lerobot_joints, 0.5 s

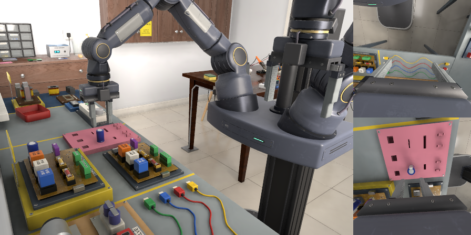R joints 3 44 -3 79 -21 57 -82, 557 -268 96, 0 0 -100, -100 2 0, 40. L joints -22 2 -17 109 -21 72 11, 361 255 265, 0 0 -100, 0 100 0, 110. Torso joints 516. Base. Camera 855 522 414, -57 -75 -35, -80 60 3
{"right_j1.pos": 3.2, "right_j2.pos": 44.2, "right_j3.pos": -3.2, "right_j4.pos": 78.9, "right_j5.pos": -21.5, "right_j6.pos": 56.8, "right_j7.pos": -82.5, "right_grip.pos": 36, "left_j1.pos": -21.7, "left_j2.pos": 1.6, "left_j3.pos": -17.1, "left_j4.pos": 109.4, "left_j5.pos": -20.6, "left_j6.pos": 71.9, "left_j7.pos": 11.5, "left_grip.pos": 100, "t1.pos": 516.2, "forward.pos": 0.0, "left.pos": 0.0, "turn_left.pos": 0.0}

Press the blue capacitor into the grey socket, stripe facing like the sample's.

{"right_j1.pos": 5.9, "right_j2.pos": 45.7, "right_j3.pos": -3.3, "right_j4.pos": 78.1, "right_j5.pos": -21.7, "right_j6.pos": 55.0, "right_j7.pos": -84.8, "right_grip.pos": 36, "left_j1.pos": -21.7, "left_j2.pos": 1.6, "left_j3.pos": -17.1, "left_j4.pos": 109.4, "left_j5.pos": -20.6, "left_j6.pos": 71.9, "left_j7.pos": 11.5, "left_grip.pos": 100, "t1.pos": 516.3, "forward.pos": -0.1, "left.pos": 0.0, "turn_left.pos": 0.0}
